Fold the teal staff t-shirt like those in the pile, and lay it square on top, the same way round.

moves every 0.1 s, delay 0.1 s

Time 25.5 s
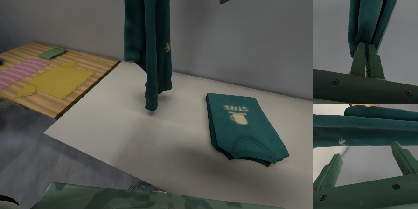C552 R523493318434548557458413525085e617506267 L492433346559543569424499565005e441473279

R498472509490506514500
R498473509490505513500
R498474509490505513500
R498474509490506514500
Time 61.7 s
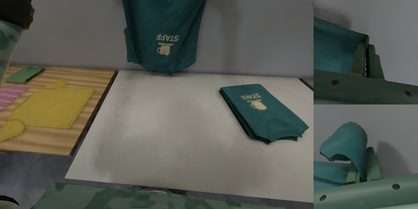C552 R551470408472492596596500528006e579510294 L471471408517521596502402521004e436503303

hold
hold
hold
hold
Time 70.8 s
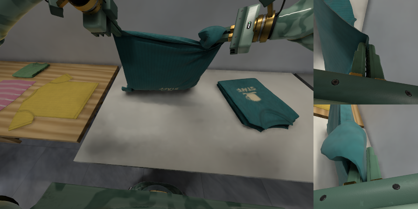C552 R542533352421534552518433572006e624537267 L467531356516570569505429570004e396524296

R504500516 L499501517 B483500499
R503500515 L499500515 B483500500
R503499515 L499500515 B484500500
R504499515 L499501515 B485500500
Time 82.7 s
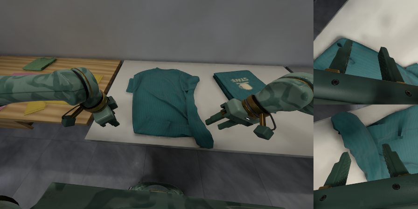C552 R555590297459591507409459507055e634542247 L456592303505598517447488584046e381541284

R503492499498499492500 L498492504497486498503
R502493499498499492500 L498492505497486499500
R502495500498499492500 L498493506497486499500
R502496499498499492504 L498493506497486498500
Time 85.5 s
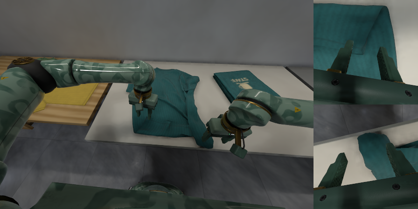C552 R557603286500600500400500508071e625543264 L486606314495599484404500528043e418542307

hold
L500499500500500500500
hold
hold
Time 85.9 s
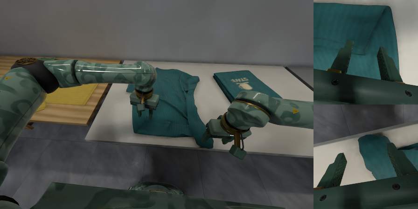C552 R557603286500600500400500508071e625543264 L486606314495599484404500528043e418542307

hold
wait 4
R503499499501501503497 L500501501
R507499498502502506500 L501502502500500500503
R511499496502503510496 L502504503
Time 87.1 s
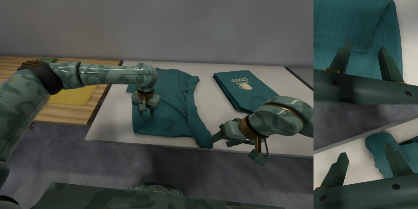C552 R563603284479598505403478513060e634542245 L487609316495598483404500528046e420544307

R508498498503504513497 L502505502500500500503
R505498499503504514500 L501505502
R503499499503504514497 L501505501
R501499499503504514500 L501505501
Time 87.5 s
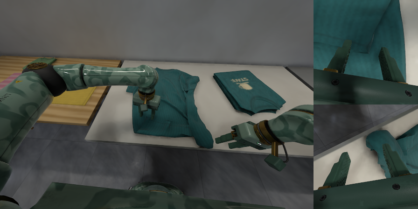C552 R566603283460591511410459517054e638539228 L488611317495598483404500528049e421546307

R499499500503504514497 L500504500
R497500501503504513500 L499504500
R497501501503505513497 L499504500
R496503501503505514500 L500503500
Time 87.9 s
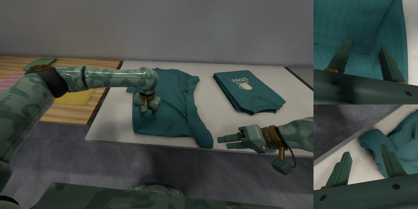C552 R565603283443581517422441519048e638537220 L488613317495598483404500528049e421547307

R496504502503504514500 L500503500e500506499
R495506502502504512500 L500504500
R493508503502503510497 L500505501
R488511504502502506500 L500505500
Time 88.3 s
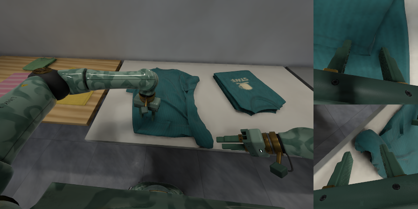C552 R563605284430567524436426521045e638537217 L488615317495598483404500528049e421549307

R484513505 L500505500
R485512504500500501500 L499504500
R489509503 L499503500
R494504501
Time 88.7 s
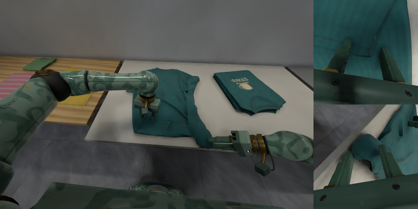C552 R557610286427564525440423521045e638541223 L488617317495598483404500528049e422551307

hold
L500500500
hold
hold
hold
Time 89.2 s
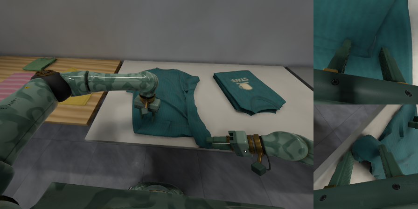C552 R556611286427564525439423521045e638542225 L488617318495598483404500528049e422551307

R500500500500500500490 L500500499500500500486
R500500500500500500490
R500500500500500500497
hold
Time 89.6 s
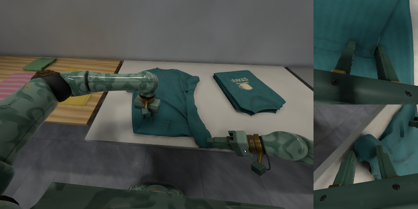C552 R556611286427564525440423521034e638542225 L488617317495598483404500528035e422551307

hold
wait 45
R500500500500500499490 L500500500500500500490
L500500500500500500490
L500500500500500500497
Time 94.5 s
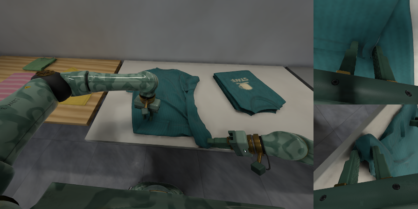C552 R556611287428565525439424521022e638542225 L488617318495598483404500528025e422551307

R500499499500500500497
L499499499500500500497
hold
hold
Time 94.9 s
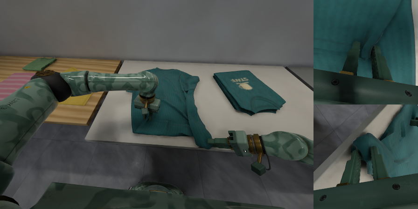C552 R556611286428565525439424521019e638542225 L488617317495598483404500528021e422551307

R500500500500500500494 L500500500500500500492
hold
hold
R500499499500500500493 L500500500500500500494
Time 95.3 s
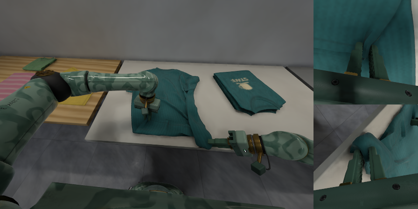C552 R556611287428565525439424521013e638542225 L488617318495598483404500528013e422551307

R500500499500500500493 L500500500500500500494
R500500500 L500500499500500500495
hold
hold
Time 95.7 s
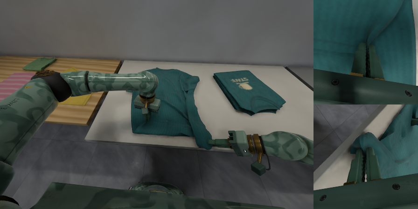C552 R556611287428565525439424521005e638542225 L488617317495598483404500528003e422551307

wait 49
R500495500 L499495499502500500500
R502490501 L498490498504500499500
R503485503 L496483496506500498500
R504482504 L496479495507500498500
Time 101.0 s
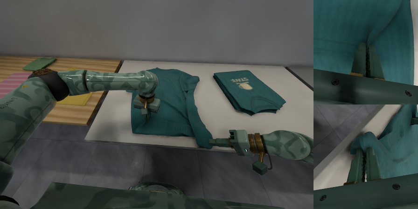C552 R556609287428565525439424521005e638541224 L488615317496599486404500527003e420550306

R503484503 L497482496506500499500
R502489502 L498487497503500499500
R501494501 L498493499502500499500
hold
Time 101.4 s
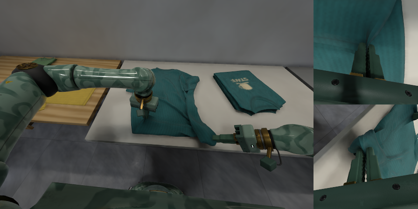C552 R558603288428565525439424521005e638539222 L486608316498600494404500528003e416545306

R500499500
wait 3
R500500500 L500499500
R500500502 L501499502 B498500500
R500500504 L500500505 B495500500
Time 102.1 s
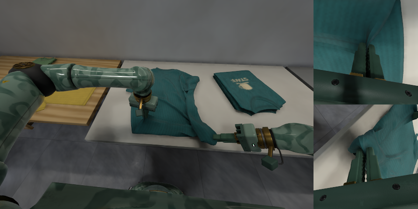C552 R558603288428565525439424521005e638539222 L486608316499600495404500528003e415544306

R500499506 L500499506 B493499500
R500499508 L500499508 B491499500
R501500510 L501500511 B489499500
R500500512 L500500512 B487499501
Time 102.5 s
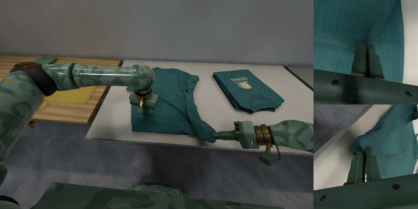C552 R558603291428565525439424521005e638540224 L486608319499600495404500528003e416544306

R500499513 L500499513 B486499501
R501499514501501500500 L500499514 B485499500
R501500514 L500499514 B485499500
R500500514 L500500514500501501500 B485499500
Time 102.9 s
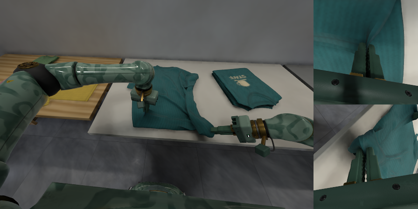C552 R558603297428565525439424521005e638541228 L487608325499600495404500528003e418545307

R500499515 L500500515 B485499501
R501499514 L500500514 B485499501
R501500512 L500499513 B486499500
R500500511 L501499511 B488499500
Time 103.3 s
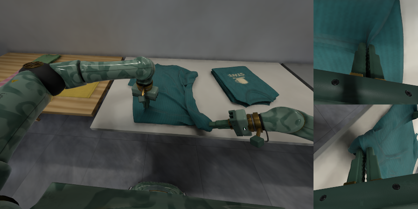C552 R559603304428564526439424521005e637543233 L487608331498600495404500529003e420545307

R500499510e499498509 L501499510 B490499500
R501500508 L500500508 B491499500
R500500506 L499500506 B493500500
B496500500
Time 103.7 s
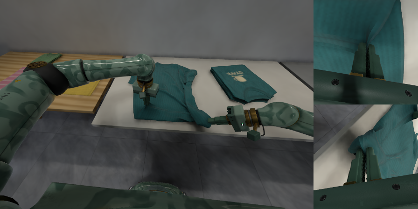C552 R559602308428564526439423521005e636543237 L487608335498600495404500528003e422545307

R500499502 L500500501
hold
hold
hold
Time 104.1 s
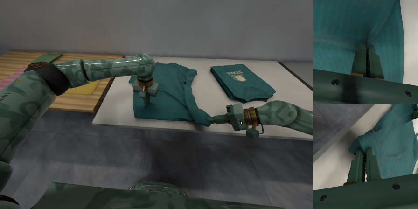C552 R559603309428564526439424521005e636543238 L487608336498600495404500529003e423545308

hold
hold
R500499501 L497495499500500499500
R500497502 L494489498501500497500
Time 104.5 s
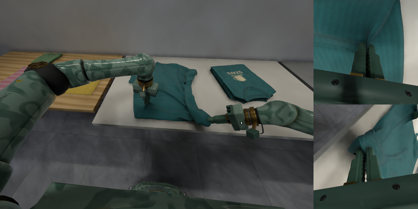C552 R559602309428564526439424521005e636543238 L487607336498600495404500529003e423545308

R500495504 L491482497501500495500
R500494505 L489479495501500493500
R500494505 L488478494501500492500
R501494505 L486478493501500492500
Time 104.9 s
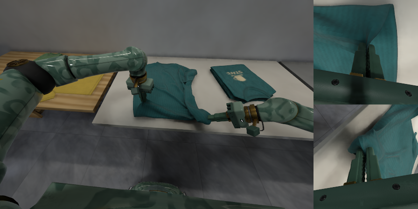C552 R559601311428564526439423521005e636543239 L483600335507600497404507529003e415543306

R501494506 L485479492501500492500
R501494506 L485481490501500492500
R501495505 L484484489501500491500
R501495504 L482487488502500491500
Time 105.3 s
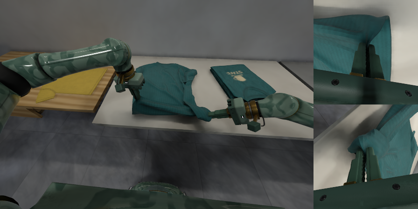C552 R559598314428564526439424521005e636543240 L477591331519598500406518529003e402541301

R501495503 L481491486503499489500
R502495503 L481493485504498488500
R502496503 L481494484504498488500
R502497503 L482496483504498488500
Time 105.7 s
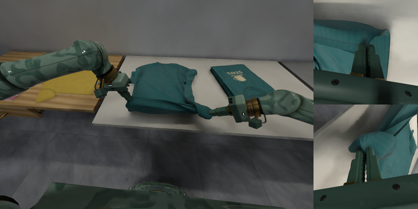C552 R560596315428564526439423521005e635543241 L469587325535594506410532528003e387542290

R502497502 L483497482504497488500
R502497501 L483497483504497489500
R502498501500500500490 L486498485503498492500
L490499489502499494500
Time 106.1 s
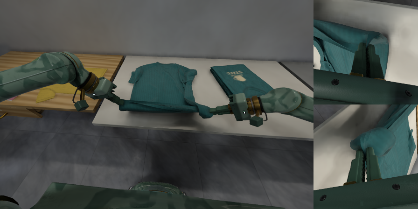C552 R560595316428564526439423521005e635543241 L462586318550586513415545527003e374544274

R502499500 L494499495
R502499500
hold
hold
hold
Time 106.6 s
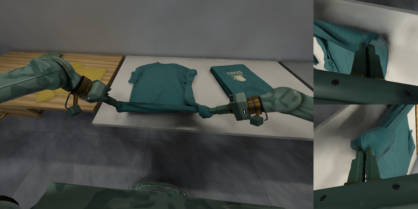C552 R560595316427564525440423521004e635543241 L460586316553583514417549528003e370544268

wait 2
R501502498499501497500 L501504498
R499505496498501495500 L503509495
R496508493497500492500 L505514492
R494511492497500490500 L505518491
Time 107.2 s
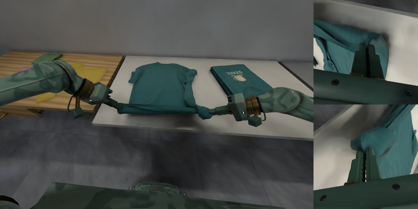C552 R560597315430568524436426523004e635543242 L461588314553583514417548527003e370544268

R495512494496500489500 L504520490502500499500
R495513496496500488500 L503522489504501497500
R495512497496500488500 L501522489505501496500
R495513497496500488500 L499521489506501496500
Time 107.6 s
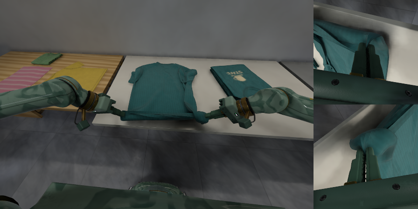C552 R557602313442579520425439526004e634542247 L463597310556581517419550530003e369547265

R497513498496500488500 L497520489507501496500
R498512498496500489500 L497520489506501496500
R499509499497500491500 L496516491505501497500
R499507500498500493500 L496511493503501498500
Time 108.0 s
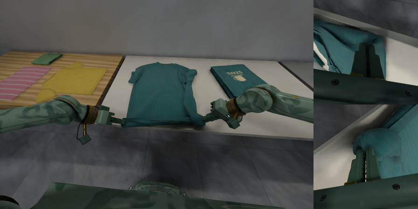C552 R556608312456588515417453529004e631542254 L462606306561576523422552535003e367549259

L497506496502501499500
hold
hold
hold
